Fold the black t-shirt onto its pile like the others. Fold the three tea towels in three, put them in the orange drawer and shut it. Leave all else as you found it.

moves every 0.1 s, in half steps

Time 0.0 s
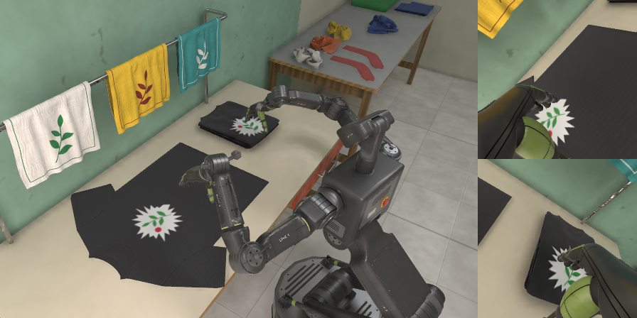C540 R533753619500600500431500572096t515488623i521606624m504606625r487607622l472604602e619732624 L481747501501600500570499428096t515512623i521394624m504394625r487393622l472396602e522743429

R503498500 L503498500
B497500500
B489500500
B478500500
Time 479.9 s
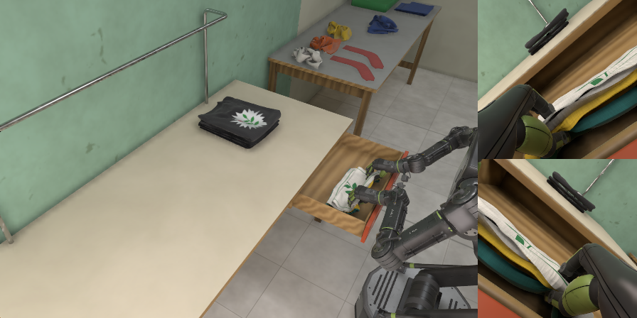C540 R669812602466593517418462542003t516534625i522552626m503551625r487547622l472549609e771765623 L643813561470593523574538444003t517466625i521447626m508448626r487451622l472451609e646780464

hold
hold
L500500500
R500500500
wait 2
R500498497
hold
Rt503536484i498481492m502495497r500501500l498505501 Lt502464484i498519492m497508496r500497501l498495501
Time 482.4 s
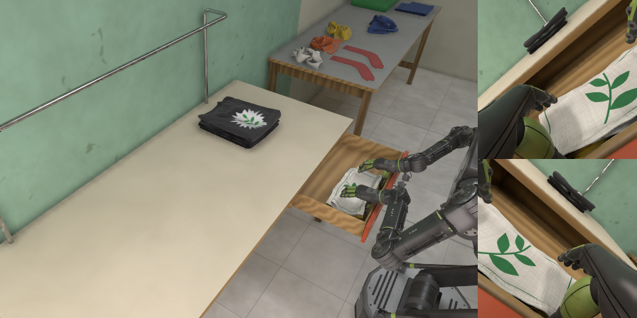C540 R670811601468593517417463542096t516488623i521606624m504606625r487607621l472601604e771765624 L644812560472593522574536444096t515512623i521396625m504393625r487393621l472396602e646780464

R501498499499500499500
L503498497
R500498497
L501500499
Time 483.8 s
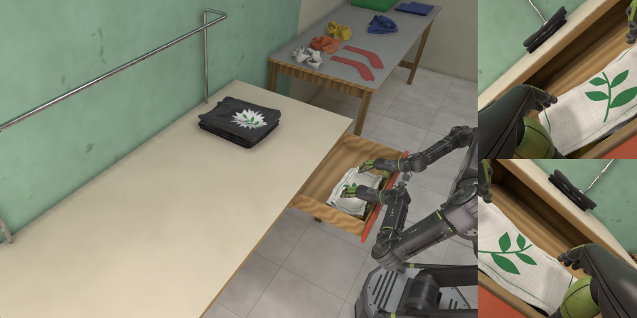C540 R671811601469594516417465543096t516488623i521606624m504606625r487607621l472601604e771764624 L645812560472594521575535443096t515512623i521396625m504393625r487393621l472396602e646780464

hold
hold
R500498497 L501500499499500499500
hold
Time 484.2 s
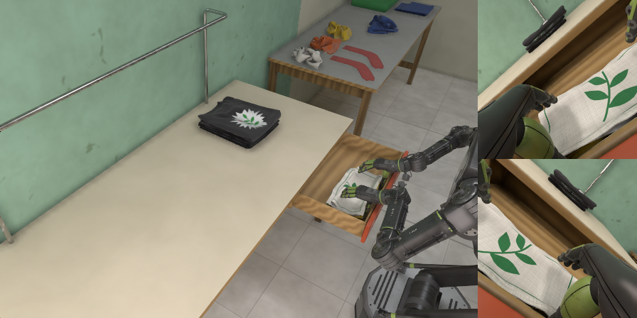C540 R671811601469594516417465543096t516488623i521606624m504606625r487607621l472601604e771764624 L645812560473594521575534443096t515512623i521396625m504393625r487393621l472396602e646780464

hold
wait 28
R504496496 L504494496
R507492493 L507490493
R506482495501500499500 L506484495
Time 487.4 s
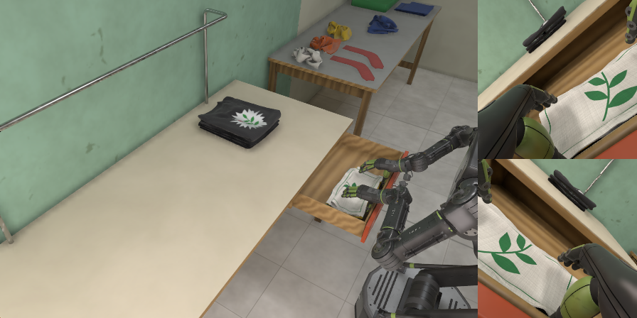C540 R671810600469594516417465543096t516489623i521606624m504606625r487607621l472601604e771764624 L646811559473594521575534443096t515512623i521396625m504393625r487393621l472396602e646780464

R504474496 L504476496
R504464496 L503464497
R501458499500500500500 L500458497e487490512
R499452499 L500452500e484486515
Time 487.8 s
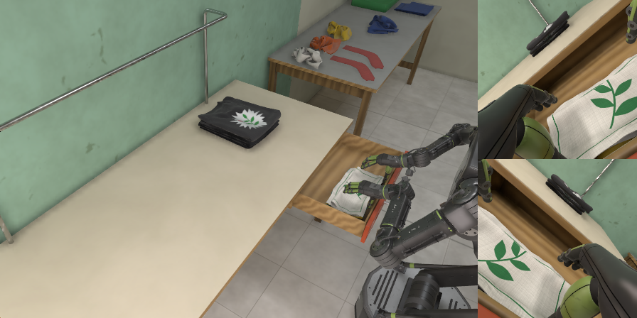C540 R672802600469594516417466543096t515488623i521606624m504606625r487607621l472601604e771762625 L646803559473594521575534443096t515512623i521396625m504393625r487393621l472396602e644779466

R497444500 L499446501
R496440501 L496442501
R493438504 L493438501
R488436505e478478517 L488436505
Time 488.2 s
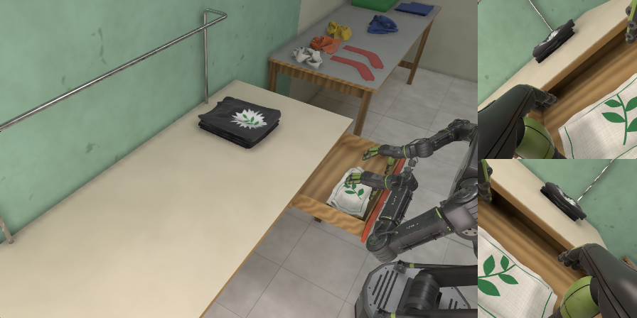C540 R671789601469594516417465543096t515488623i521606624m504606625r487607621l472601604e769758628 L645790560473594521575534443096t515512623i521396625m504393625r487393621l472396602e641776470

R484436506e474476519 L485436508
R481436509 L484436509
R483442511 L483442508e479474527
R490464504 L488464505
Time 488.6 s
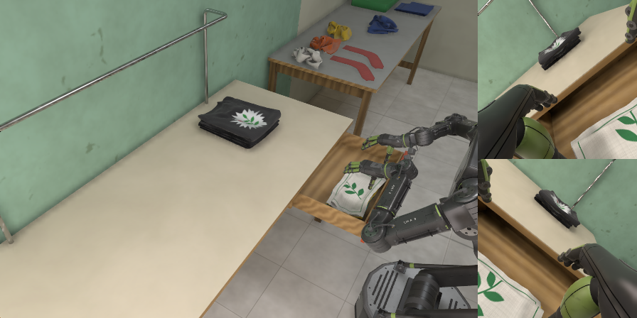C540 R667777603469594516417466543096t515488623i521606624m504606625r487607621l472601604e763754631 L641778562473594521575534443096t515512623i521396625m504393625r487393621l472396602e637771476

hold
R500496497
R501498499
hold
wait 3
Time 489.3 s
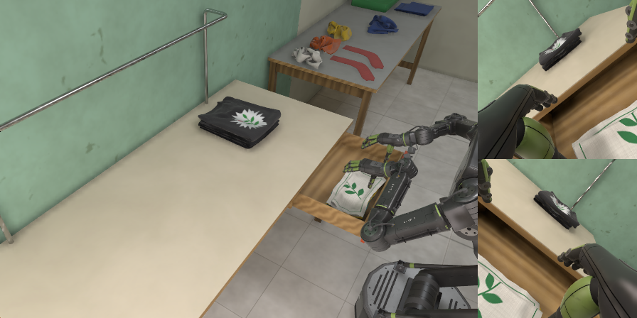C540 R667776603469594516417466543096t515488623i521606624m504606625r487607621l472601604e762753632 L641777562473594521575534443096t515512623i521396625m504393625r487393621l472396602e637771477

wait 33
L499498499 B499500500
L496498501 B497500500
L493496504 B495500500
L490496504 B494500500
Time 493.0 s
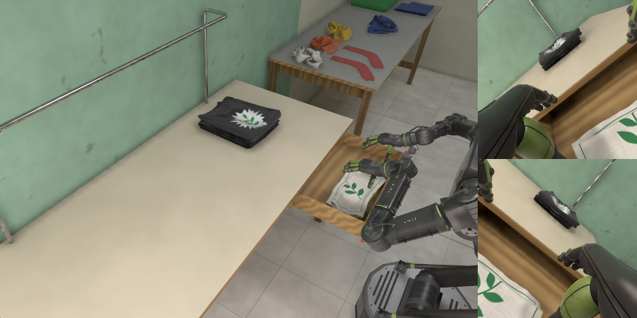C540 R668776603469594516417466543096t515488623i521606624m504606625r487607621l472601604e763753631 L641777562473594521575534443096t515512623i521396625m504393625r487393621l472396602e637770476

L487498506 B492500500
L483498508 B490500500
L481498509 B489500500
L480498510 B487500500
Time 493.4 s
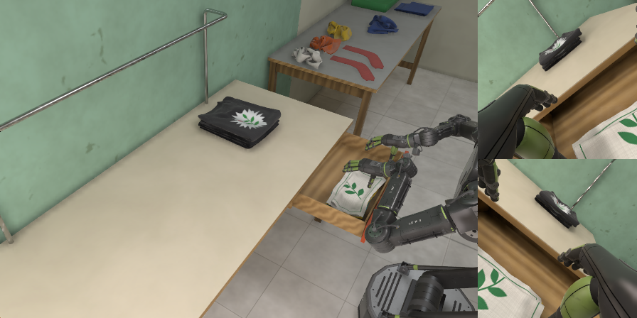C540 R672776600469594516417466543096t515488623i521606624m504606625r487607621l472601604e767753629 L641777562473594520575534443096t515512623i521396625m504393625r487393621l472396602e640769474

L478498512 B486500500
L477498513 B486500499
L474498513 B485500499
L472498514 B484500500
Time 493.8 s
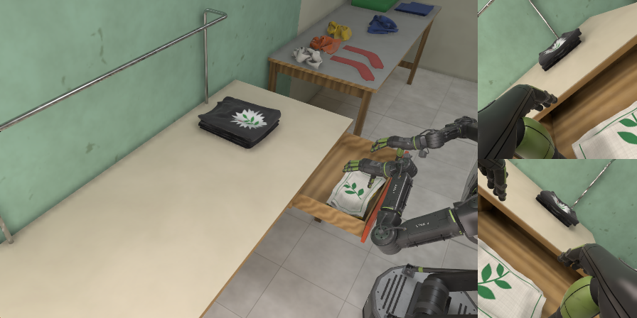C540 R677776597469594516417466543096t515488623i521606624m504606625r487607621l472601604e773753625 L641777563473594520575534443096t515512623i521396625m504393625r487393621l472396602e645768472

L472496514e493488504 B484500500
L474496513e493488504 B484500500
L474498513e494490505 B485500500
L475498514 B485500500
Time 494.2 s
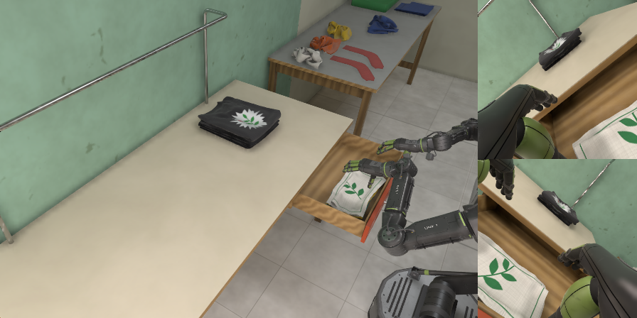C540 R683776593469594516417465543096t515488623i521606624m504606625r487607621l472601604e778753622 L641777562473594520575534443096t515512623i521396625m504393625r487393621l472396602e649766469

L475498514 B486500499
L478498512 B486500500
L480498510 B487500500
L481498509 B488500500
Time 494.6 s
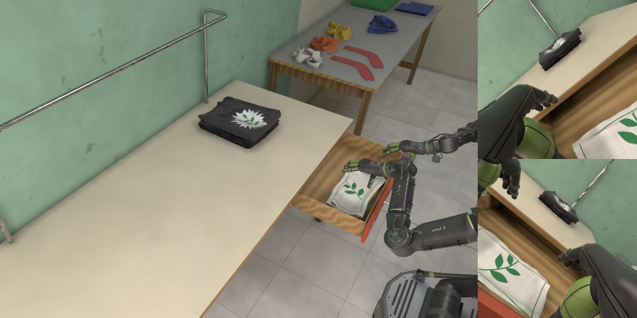C540 R688776590469594516417466543096t515488623i521606624m504606625r487607621l472601604e784753618 L641777562473594520575534443096t515512623i521396625m504393625r487393621l472396602e654765467

L483496508 B490500500
L485496508 B492499500
L488498505 B494499500
L493500504 B495500500
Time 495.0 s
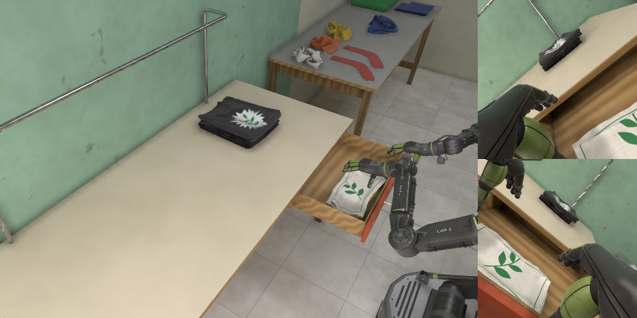C540 R692776588469594516417465543096t515488623i521606624m504606625r487607621l472601604e787753617 L641777563473594521575534443096t515512623i521396625m504393625r487393621l472396602e657764466

L496498501
hold
hold
hold
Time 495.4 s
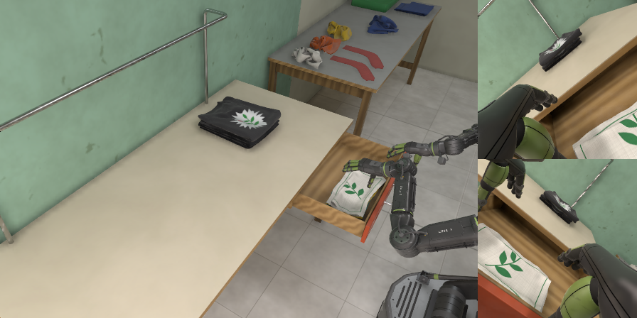C540 R692776588469594516417466543096t515488623i521606624m504606625r487607621l472601604e788753616 L641777563473594521575534443096t515512623i521396625m504393625r487393621l472396602e657764466

hold
hold
hold
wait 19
Rt500502500i500498500m500498500r500498500l499500500
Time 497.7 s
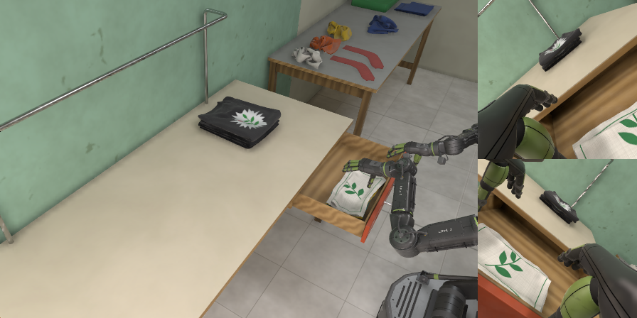C540 R692776588469594516417466543096t515488623i521606624m504606625r487607621l472601604e788753616 L641777563473594521575534443096t515512623i521396625m504393625r487393621l472396602e657764466

R501502499501500501500t500509501i500491501m500494500r500495500l500495503
R504504502503500506500t500509501r500495500
R507508505505502509500t499508501i500493501m500494501r500495500l500496502
R508512506507502510500t499507500i500494500m500494500r500495500l500497501
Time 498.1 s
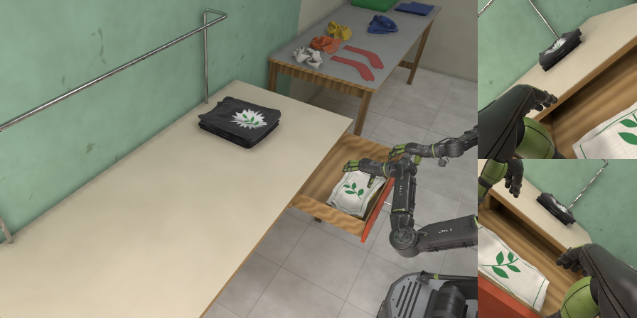C540 R693778589465592518419461543085t515498624i521596625m504599625r488601621l472596607e790754616 L641777563473594521575534443096t515512623i521396625m504393625r487393621l472396602e657764466

R508514506506502513500t500506500i500495500m500495500r500495500
R510514508506502513500t500506500i500496500m500495500r500495500l500498501
R510514508507504510500t500506500i500495500m500495500r500495500l500491502
R511514506507504510500t500506500i500495500m500495500r500494500l500489502
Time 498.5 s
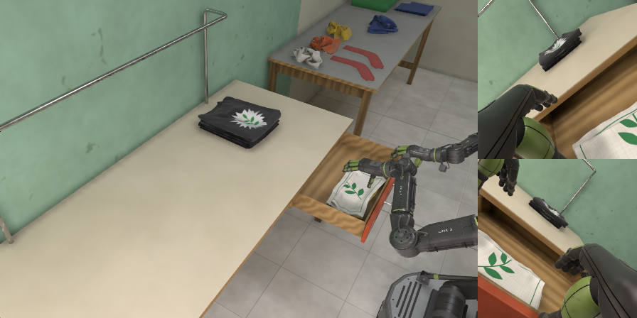C540 R694781591458587524424452542070t515506624i521589625m504593625r488594621l472589609e796754614 L641777563473594521575534443096t515512623i521396625m504393625r487393621l472396602e657764466

R511514506506502513500t500505500i500495500m500495500r500495500l500492501
R512514508508502512500t500505500i500495500m500495500r500495500l500495500
R512514508507502510500t500504500i500495500m500495500r500495500l500495500
R514514506505502512500t500504500i500495500m500495500r500495500l500495500
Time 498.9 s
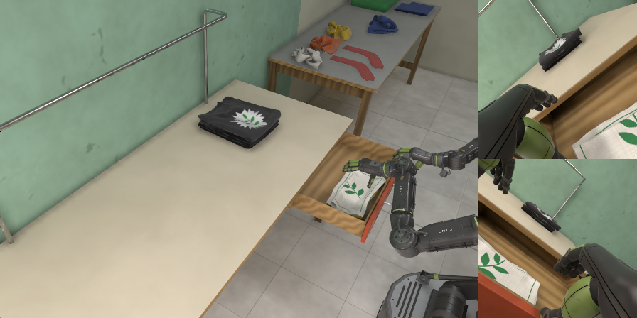C540 R697785594450582528429443541059t515511624i521583625m504586625r488588621l472580609e802755612 L641777563473594521575534443096t515512623i521396625m504393625r487393621l472396602e657764466

R518514505506502513500t500504500i500495500m500495500r500495500l500495500
R520514504508502512500t500504500i500495500m500495500r500495500l500495500
R518516502507504510500t500504500i500495500m500495500r500495500l500495500
R518516502507502510500t500504500i500495500m500495500r500495500l500495500
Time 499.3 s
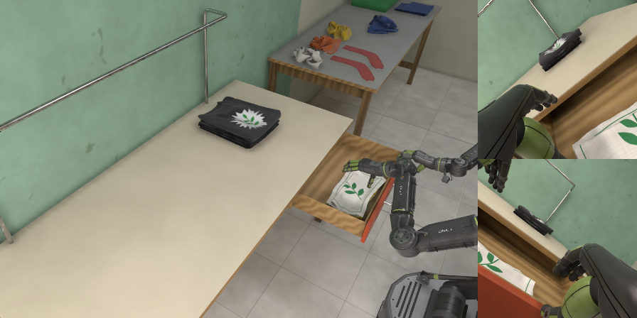C540 R701789595444576533435435539048t515516624i521577625m504580625r488582621l472574609e807755610 L641777563473594521575534443096t515512623i521396625m504393625r487393621l472396602e657764466

R518518502507502510500t500504500i500495500m500495500r500495500l500495500
R517518501507502510500t500504500i500495500m500495500r500495500l500495500
R517518498507502510500t500504500i500495500m500495500r500495500l500495500
R516518496507502510500t500504500i500495500m500495500r500495500l500495500
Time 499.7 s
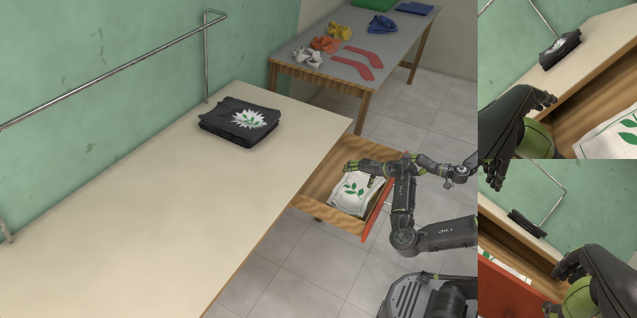C540 R704793596439570538441428536037t515520624i521571625m504574625r488575621l472568609e811756608 L641777563473594521575534443096t515512623i521396625m504393625r487393621l472396602e657764466

R516520496505502509500t500504500i500495500m500495500r500495500l500495500
R516520496505502509500t500504500i500495500m500495500r500495500l500495500
R514520495505502509500t500504500i500495500m500495500r500495500l501495500
R513520496505500506500t500504500i500495500m500495500r500495500l501495500
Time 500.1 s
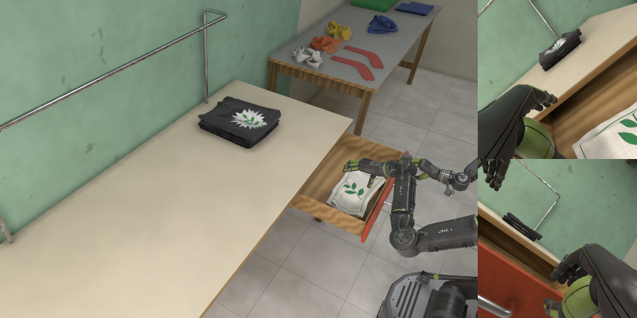C540 R707798595435564541446423534026t515525624i521565625m505568625r488569621l472562609e813758606 L641777563473594521575534443096t515512623i521396625m504393625r487393621l472396602e657764466

R510522496505500506500t500504500i500495500m499495500r500495500l500495500
R504524496504500507500t500504500i500495500m499495500r500495500l500495500
R500524497503500506500t500505500i500495500m500495500r500495500l500495500
R501524499504500504500t500505500i500495500m500495500r500495500l500495500
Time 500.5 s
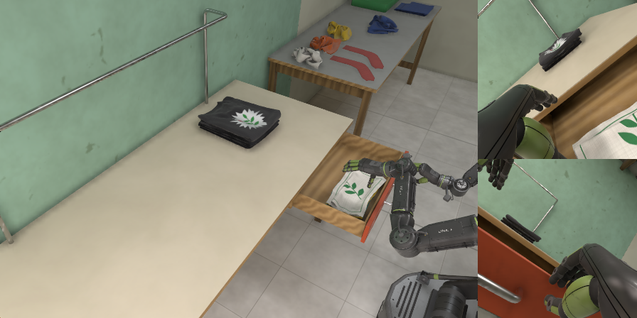C540 R708803595432560543449420532015t515530624i521559626m504562625r488563621l472555609e813762604 L641777563473594521575534443096t515512623i521396625m504393625r487393621l472396602e657764466

R500522500t500505500i500494500m500495500r500495500e489514494
R499522499503500503500t500505500i500494500m500495500r500495500
R497522500t500505500i500494500m500495500r500495500
R497524500501500501500t500505500m500495500r500495500
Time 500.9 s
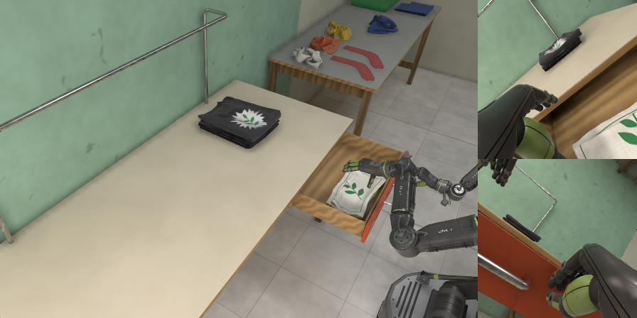C540 R708808596431557544451418530003t515536624i521552626m504556626r488557622l472553609e811765602 L641777563473594521575534443096t515512623i521396625m504393625r487393621l472396602e657764466

R494522500t500505500m500494500r500495500
R493520501t500505500r500495500
R493516504t500505500
R494510503t501509497i500495498m500497499
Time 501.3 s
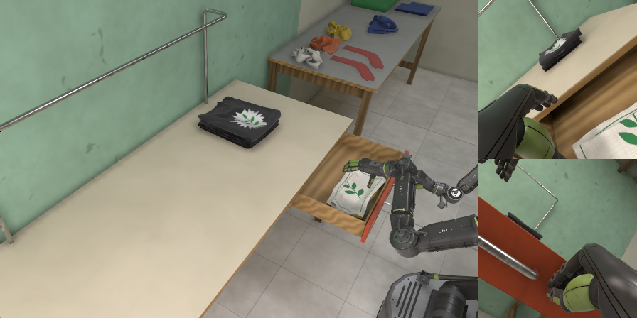C540 R706813597431557544451418530000t515540625i521551626m504551626r488551622l472553609e810768600 L641777563473594521575534443096t515512623i521396625m504393625r487393621l472396602e657764466

Rt501516493i499491496m500496497
R499498499t501510496i500494497m500498498
Rt501504499i500496499m500499500
Rt501502500i500496499m500500501
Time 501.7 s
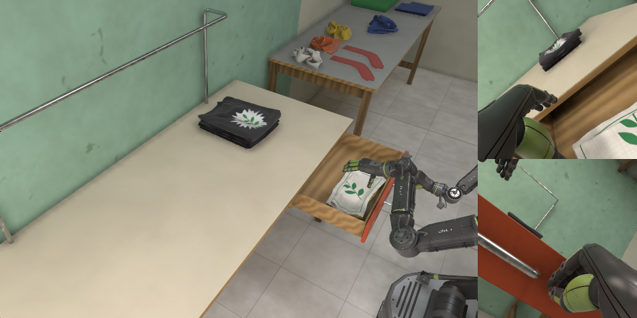C540 R706813597431557544451418530000t515542624i522552626m504549625r488551622l472553609e809768600 L641777563473594521575534443096t515512623i521396625m504393625r487393621l472396602e657764466

Ri499496499
R496498501t500502500i499497499
R488498505t500502499
R487498506i500499500
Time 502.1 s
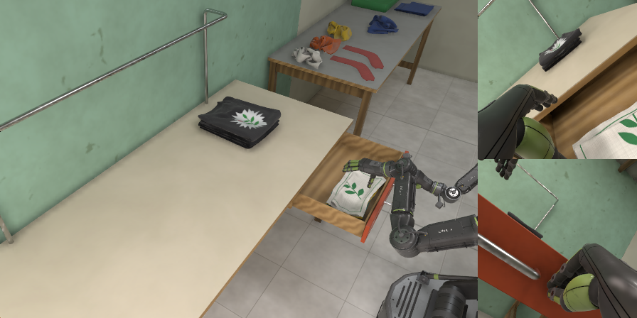C540 R704813598431557544451418530000t514541625i521551626m504549625r488551622l472553609e809768600 L641777563473594521575534443096t515512623i521396625m504393625r487393621l472396602e657764466

R487498506
R485498508i500498499
R483498511t501504498
R475500514t501505498
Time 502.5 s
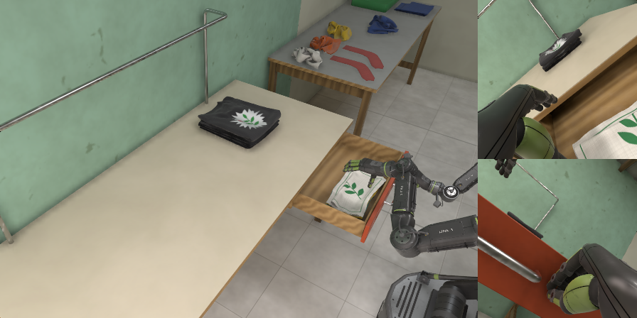C540 R702813599430557544452418530000t514539624i521548624m504547624r488551622l472553609e808769600 L641777562473594521575534443096t515512623i521396625m504393625r487393621l472396602e657764466

R471500518
R466502523m500503501
R465502521t501505499
R465502521i500502501
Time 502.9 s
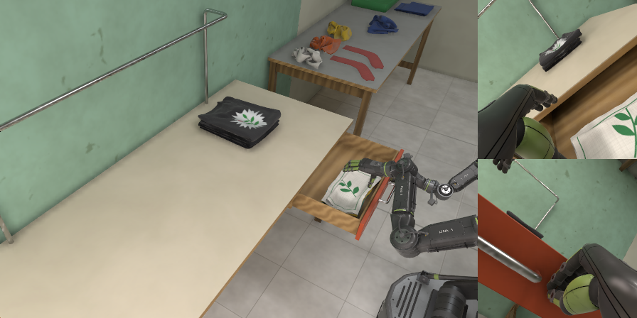C540 R697813602430557544452418530000t514539624i521548624m504547624r488551622l472553609e805770600 L641777562473594521575534443096t515512623i521396625m504393625r487393621l472396602e657764466

R467500520
R475500514i501502500 L497500500
Rt501504498
hold
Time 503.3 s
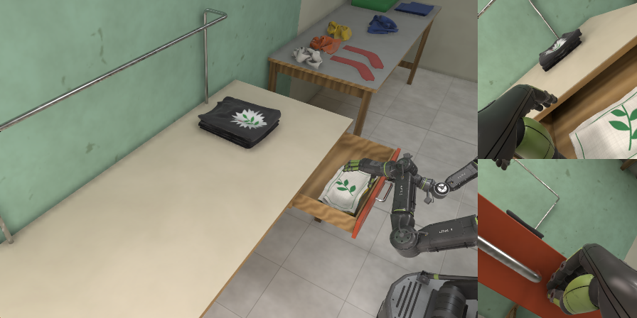C540 R694813604431557544452418530000t514539624i521548624m504546623r488551622l472553609e803771601 L641777562473594521575534443096t515512623i521396625m504393625r487393621l472396602e657764466

R491500505t500504498
R488500505i500502501
R481500512
R472500517e478502506
R464502522
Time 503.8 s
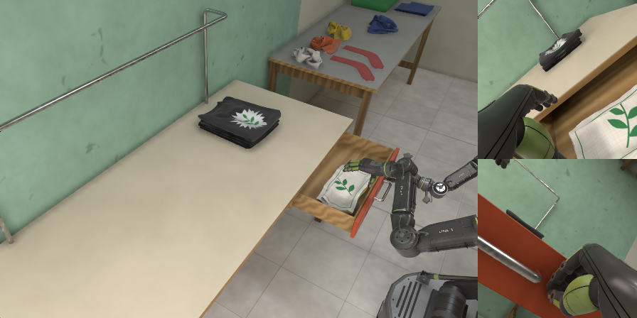C540 R692813605431557544452418530000t514539624i521548624m504546623r488551622l472553609e801771601 L641777562473594521575534443096t515512623i521396625m504393625r487393621l472396602e657764466

R456502526t500504499
R452500530
R448500532
R446502533
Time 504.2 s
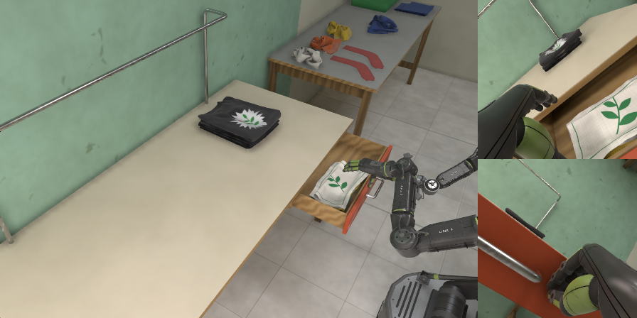C540 R684813610431557544452418530000t514539624i521548624m504546623r488551622l472553609e795773601 L641777562473594521575534443096t515512623i521396625m504393625r487393621l472396602e657764466

R445502534i501503501
R445502534
R445502534
R445500534e452502503
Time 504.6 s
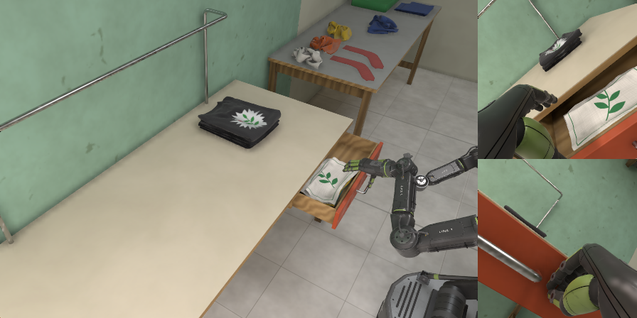C540 R674813617431557544452418530000t514539624i522548624m504546623r488551622l472553609e788775601 L641777562473594521575534443096t515512623i521396625m504393625r487393621l472396602e657764466

R445502534t500503499
R445502534
R446502533
R446500533
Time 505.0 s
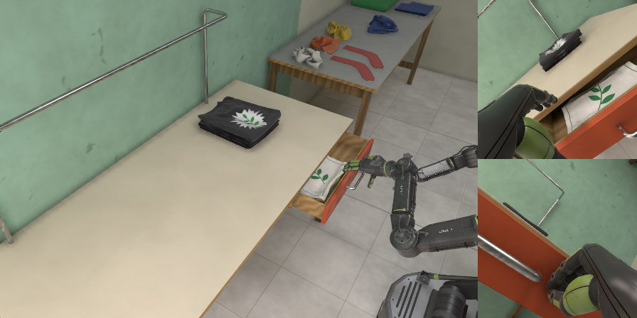C540 R664813623431557544452418530000t514539624i522548624m504546623r488551622l472553609e779775601 L641777562473594521575534443096t515512623i521396625m504393625r487393621l472396602e657764466

R445500534
R446502533
R448502532
R449502530
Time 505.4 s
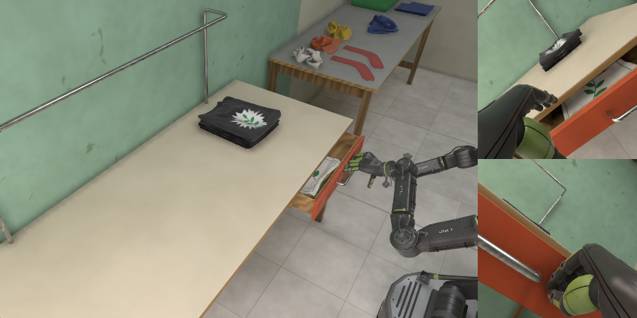C540 R654813629431557544452418530000t514539624i522548624m504546623r488551622l472553609e769776600 L641777562473594521575534443096t515512623i521396625m504393625r487393621l472396602e657764466

R451502529
R454502526
R458502525
R459502524
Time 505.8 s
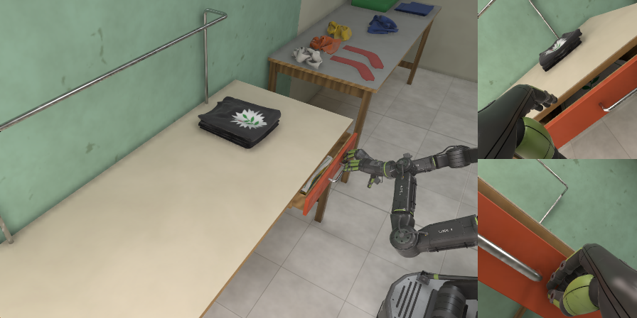C540 R645813635431557544452418530000t514539624i522548624m504546623r488551622l472553609e759775598 L641777562473594521575534443096t515512623i521396625m504393625r487393621l472396602e657764466

R462500521
R467502520
R470502517
R472502514t500504499
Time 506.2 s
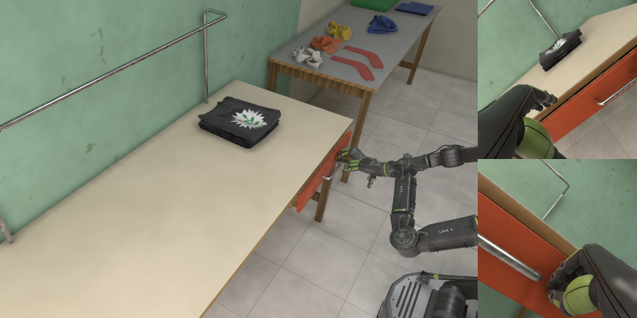C540 R639813638431557544452418530000t514539624i522548624m504546623r488551622l472553609e751773596 L641777562473594521575534443096t515512623i521396625m504393625r487393621l472396602e657764466

R477500513
R481500509
R485500508
R488500505
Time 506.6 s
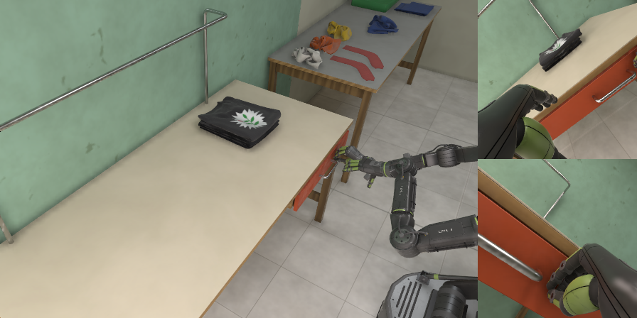C540 R636813640431557544452418530000t514539624i522548624m504546623r488551622l472553609e746771595 L641777562473594521575534443096t515512623i521396625m504393625r487393621l472396602e657764466

hold
hold
hold
R490500504
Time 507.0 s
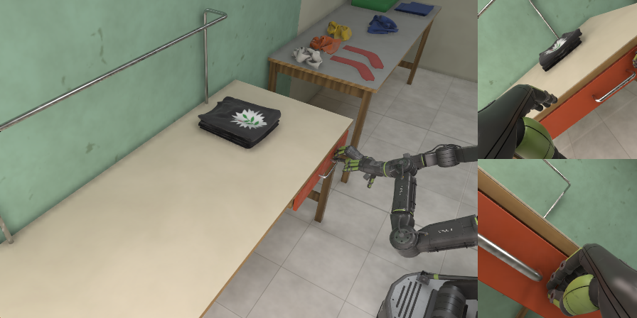C540 R636813641431557544452418530000t514539624i522548624m504546623r488551622l472553609e745771594 L641777562473594521575534443096t515512623i521396625m504393625r487393621l472396602e657764466

R487500506
R485500508
R487500506
R490500504
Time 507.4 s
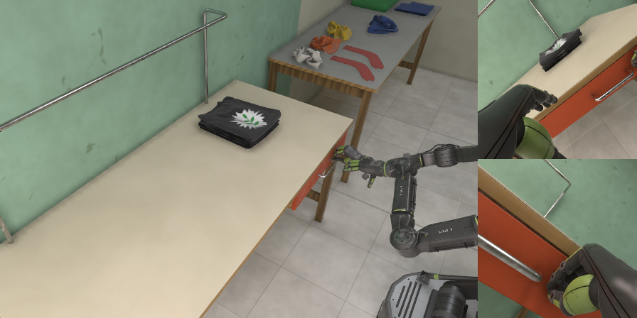C540 R635813641431557544452418530000t514539624i522547624m504545623r488551621l472553609e742770593 L641777562473594521575534443096t515512623i521396625m504393625r487393621l472396602e657764466

hold
hold
R497502500t500503499i501505502m500505502r500501500l500501500
R506502495t499490502i503517505m499512504r499508503l497512502
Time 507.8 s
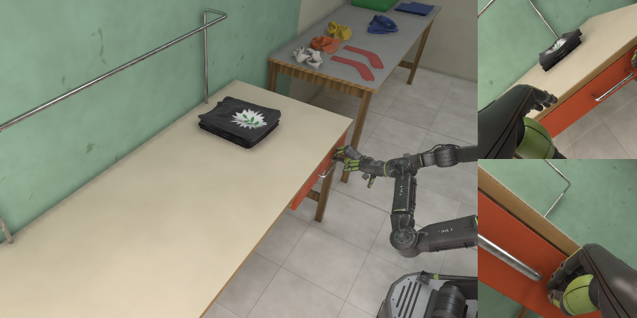C540 R635813641431557544452418530000t514539624i522549624m504547623r488551622l472553609e743770593 L641777562473594521575534443096t515512623i521396625m504393625r487393621l472396602e657764466

R518500487t499465503i503539505m498538507r499531505l496529502
R528496480t500452500i500555500m498555502r499551500l499544495
R532488479500500500500t501458496i501551496m499549498r501544497
R529480482i500543491m501537495r500531495
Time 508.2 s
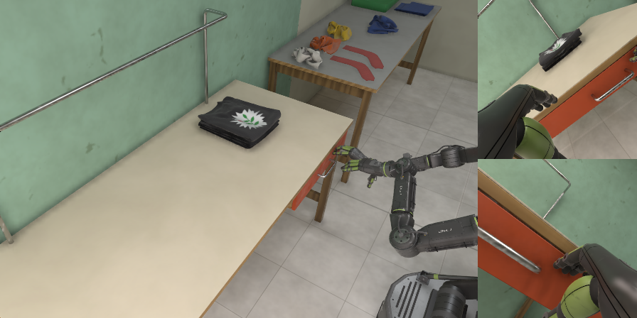C540 R641813637431558544451418531091t514492624i523597627m502597627r487601623l470597606e753773596 L641777563473594521575534443096t515512623i521396625m504393625r487393621l472396602e657764466

R525486483500500500500t501491497i498530488m503526493r501517495l503510495
R529494479t501498499i498510496m502513496r500505499e540502515
R534492477499500499500i499498501m501499500r501499500l501504498
R534490477497500497500i500493503m499492503r500497501
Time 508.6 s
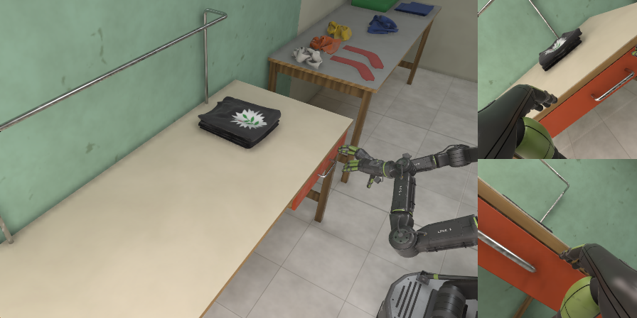C540 R648812633432559543450419532096t515487622i521610623m505613623r488608621l472604602e762774599 L640777563473594521575534443096t515512623i521396625m504393625r487393621l472396602e657764466

R532484479497498494500
R529482479497498494500i500497501
R528478477497500494500t500501501
R525478477496500496500m500499500
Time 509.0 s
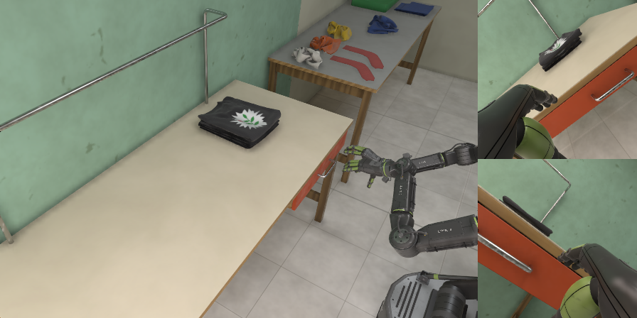C540 R654808628434563542447422533096t515487623i521606624m504607625r487607621l472604602e771774602 L641777563473594521575534443096t515512623i521396625m504393625r487393621l472396602e657764466

R524476478496500496500
R524476478496500493500
R522474480496500493500
R522474480496500493500
